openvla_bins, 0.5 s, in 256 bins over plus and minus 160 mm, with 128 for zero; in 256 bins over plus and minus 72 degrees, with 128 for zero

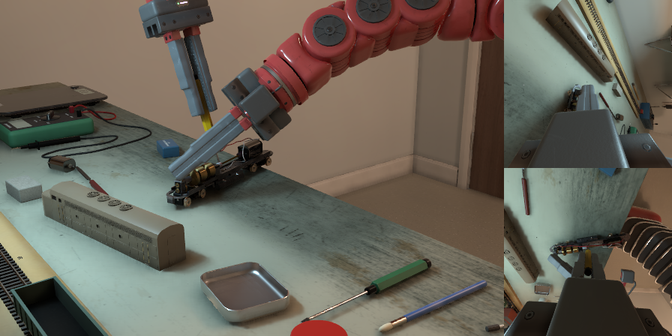R -64 -82 819, 27 95 16, 75 -31 59, 10. L -84 0 752, -76 65 -7, -63 -76 -14, 0. Camera 1140, -3 -95 -32

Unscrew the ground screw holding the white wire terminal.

130 128 129 128 128 128 2 128 128 128 128 128 128 0
